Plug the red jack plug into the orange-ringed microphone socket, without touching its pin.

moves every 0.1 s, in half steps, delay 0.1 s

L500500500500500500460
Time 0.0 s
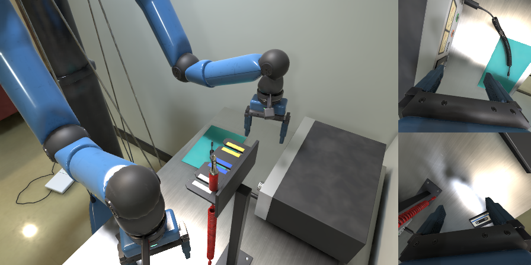C542 R478634301505600497406504466094e420603354 L546634392503600492408506539094e485602445

R498500499 L498496499502504496460
R496498496 L494492495504510493460
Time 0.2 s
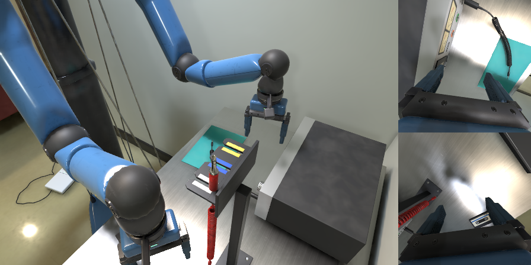C542 R478635301505600497406504466094e421603354 L546634392504600492408506539094e485602445

R492498494500502500500 L487484489504516487460
R491500491500504500500 L486476484505522480474
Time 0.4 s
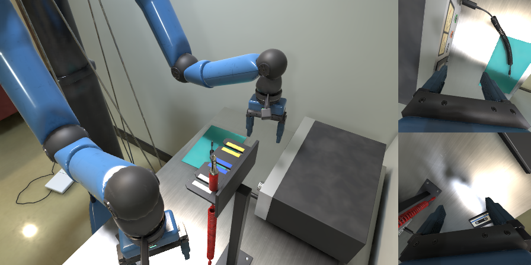C542 R478634300505600497406504466094e420603354 L546633392507600493410509543071e485602444

R489500490500504500500 L485470477505526476500
R487498489500504500500 L486464473503528475500
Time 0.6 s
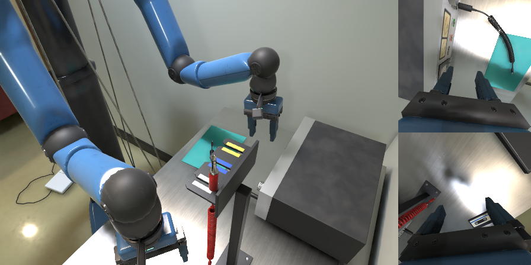C542 R477635299505600497405504468094e420603354 L544630390515599494416515552052e482603444

R487498489500504500500 L486458473503526475500
R490500488500504500500 L486456471502526474500
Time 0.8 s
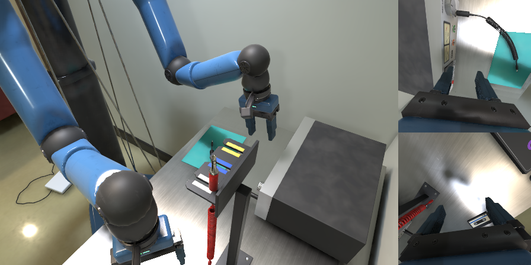C542 R475634298505600497405504469094e420603353 L542626387524597493424523561052e480603443

R490500488500504500500 L485454466502526474500
R489498490 L484450465501526476500
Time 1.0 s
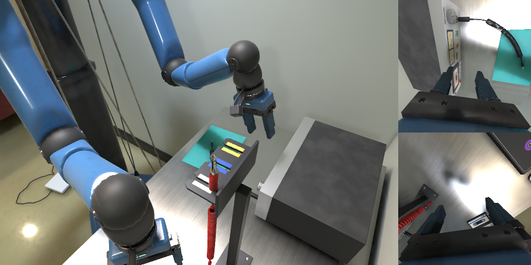C542 R474634297505600497404504471094e419602353 L541621383533594491433530568052e477604442

R487498489500504500500 L482448464499526475500
R487500489 L482448464499526475500
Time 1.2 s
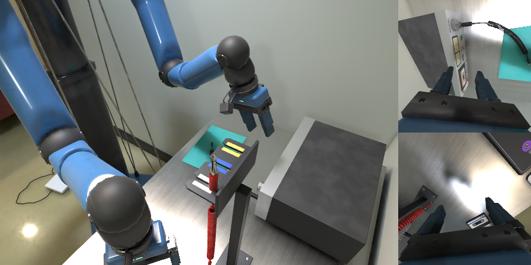C542 R473634296505600497404504472094e419602352 L539615379540591488443535574052e475604441

R487500489500504500500 L480446463500526473500
R489500490 L479444461498526472500
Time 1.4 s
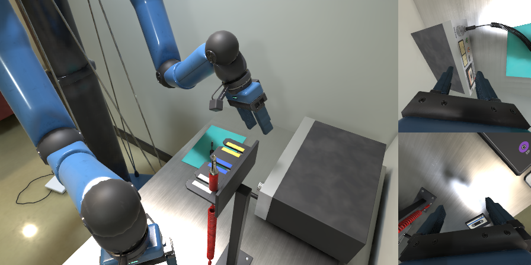C542 R472634294505600497404504473094e418602352 L537610375548586483455541579052e473604440

R489498490500504500500 L477444462497526474500
R489498490 L477442462499524475500
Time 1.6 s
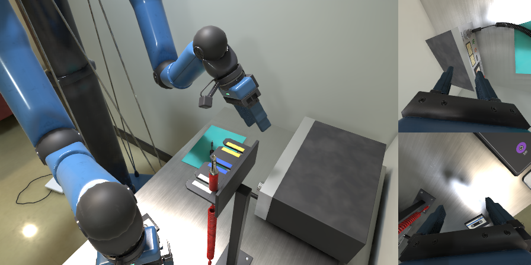C542 R471634293505600497403504474094e418602352 L534603371554581477468545583052e471605439

R487500491498504499500 L475442461500524473500
R487500491 L472444462498526472500
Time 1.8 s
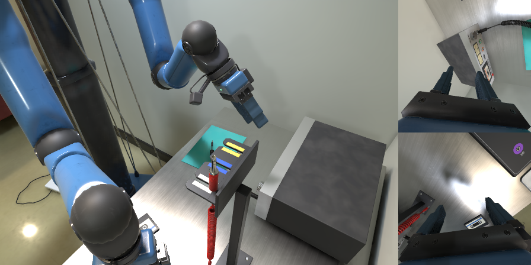C542 R469634292505600497403504476094e417602351 L532597366560575472480548585052e469604438

R489498490500504500500 L470444461498526472500
R489498490 L470444461498524472500
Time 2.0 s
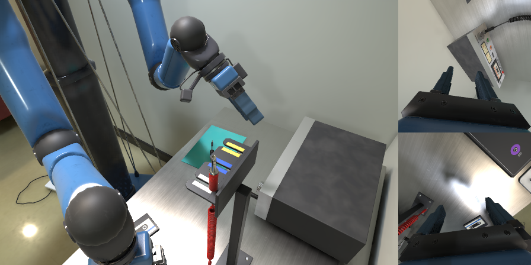C542 R468634291505600497403504477094e417603351 L529591362564568465494550586052e467604437

R488500492500504500500 L468448460500524473500
R492500494 L468450462500524473500
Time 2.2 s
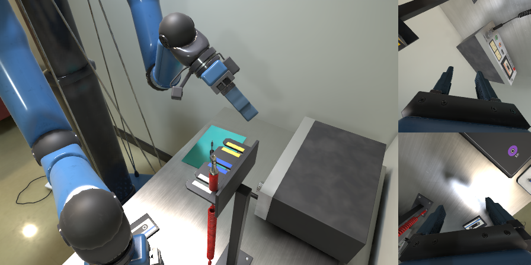C542 R467634290505600497402504478094e416603351 L525585358568561459507550586052e465604436

R496498496 L466450461501522471500
L465454458501522471500
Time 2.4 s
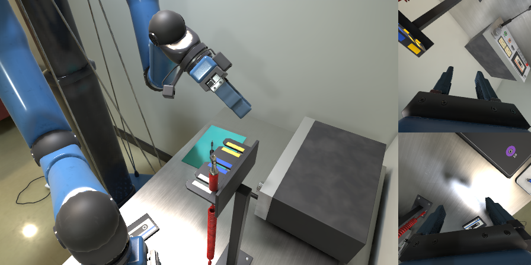C542 R466634289505600497402505479094e416603350 L521579353570554453520548585052e463604435

L463458457501524471500
L461462456503524472500
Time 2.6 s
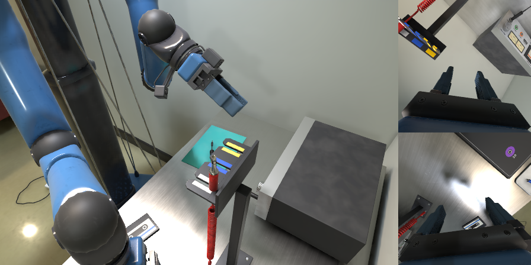C542 R466634289505600497402505479094e416603350 L517574348571547447533545583052e462604434

L461466456503522470500
L460472454503522470500
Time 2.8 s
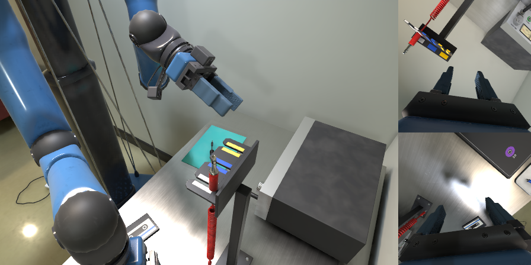C542 R466634289505600497402504479094e416603350 L513570344571540441545539580052e460604433

L459478453505522471500
L457484452505522471500
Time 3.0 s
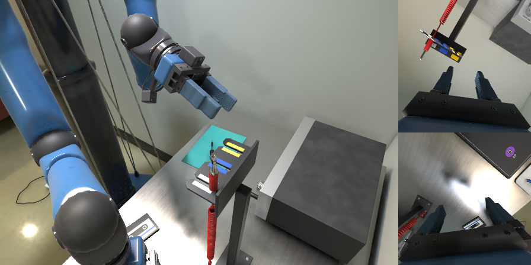C542 R466634289505600497402504479094e416603350 L509567338570533436555532577052e458604432

L455492451507522472500
L454500448508522470500
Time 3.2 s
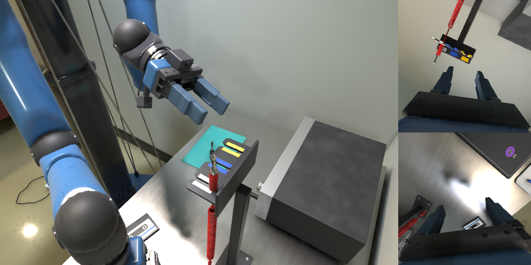C542 R466634289505600497402504479094e416603350 L504566333567527431565524572052e456604432

L457504452507520472500
L462510459506518478500
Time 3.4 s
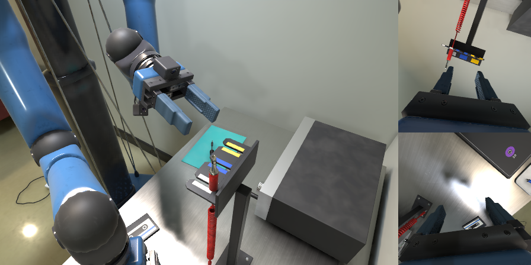C542 R466634289505600497402504479094e416603350 L500566328565523428571516569052e455604432

L471512468506514483500
L478512476506510487500
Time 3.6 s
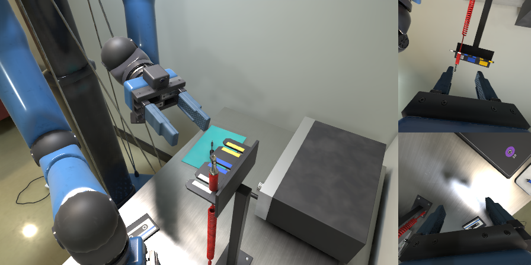C542 R466634289505600497402504479094e416603350 L495567323561519423577506563052e454604432

L486508484504508493500
L491504491502506496500
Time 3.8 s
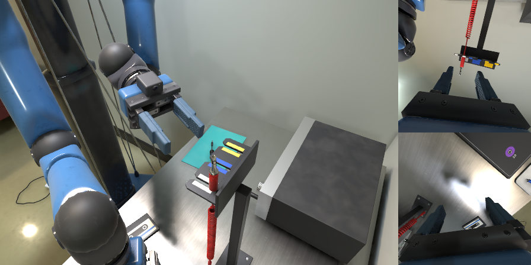C542 R466634289505600497402504479094e416603350 L493569320559518422579502561052e453604432

L494504495
hold
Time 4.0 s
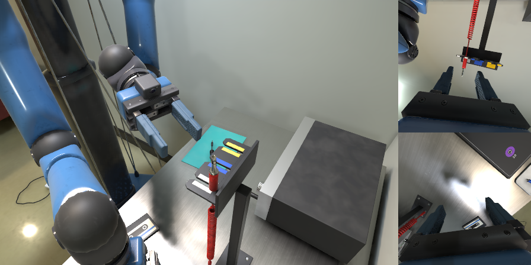C542 R466634289505600497402504479094e416603350 L492569320558518421581500559052e453604432

L498498499499500497500
hold
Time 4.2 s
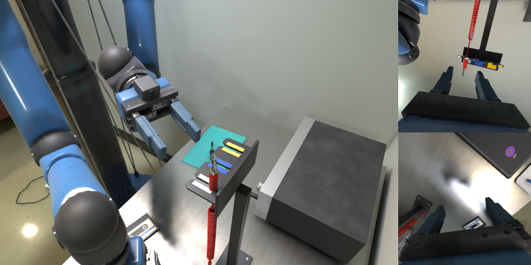C542 R466634289505600497402504479094e416603350 L492569319558517421581500559052e453604432

L499500502500500500500
hold
hold
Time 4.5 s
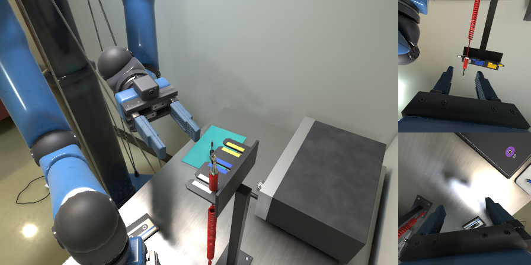C542 R466634289505600497402504479094e416603350 L492569319558517421581500559052e453604432

L504500497498500499476
L517504484492500494500
L529508468486500488500
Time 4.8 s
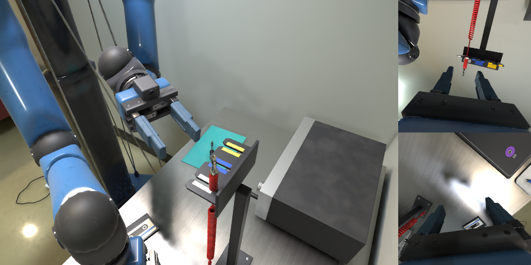C542 R466634289505600497402504479094e416603350 L492569319558516420581500559052e453604432

L539508457478500485500
L542508451477500484500
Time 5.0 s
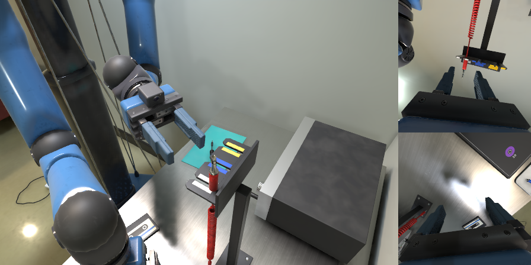C542 R466634289505600497402505479094e416603350 L495570316559510420580500559039e454604432

L535506457478500485500
L524504465484502488500
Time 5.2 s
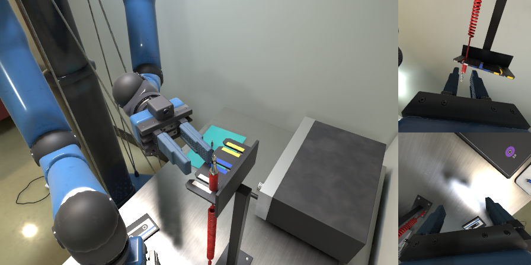C542 R466634289505600497402505479094e416603350 L499571312560502420580500560028e456603430

L517502475490502493500
L510500485496500496500
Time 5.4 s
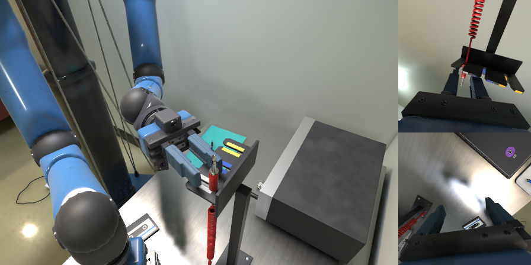C542 R466634289505600497402504479094e416603350 L503572306559491420581500559028e457602428

L504500491
L503500495
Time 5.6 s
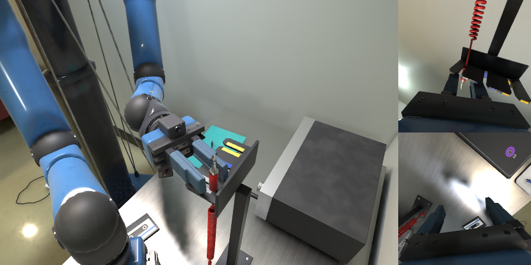C542 R466634289505600497402504479094e416603350 L504572304559488420581500559028e458601427

hold
hold
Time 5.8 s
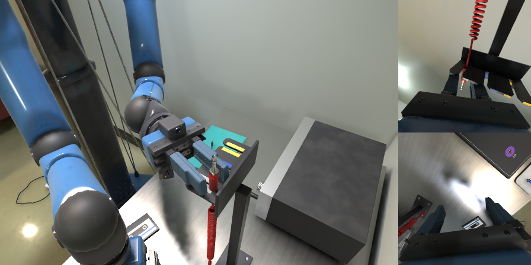C542 R466634289505600497402505479094e416603350 L504572304559488420581500559028e458600426

L503502499499500502472
hold
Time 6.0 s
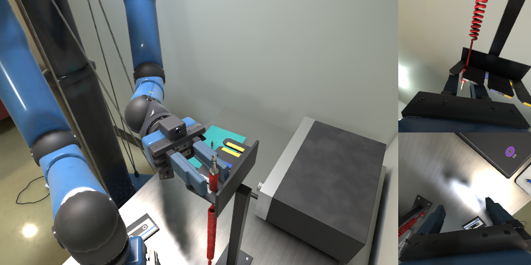C542 R466634289505600497402505479094e416603350 L504572303559488420581500559028e458600426

hold
hold
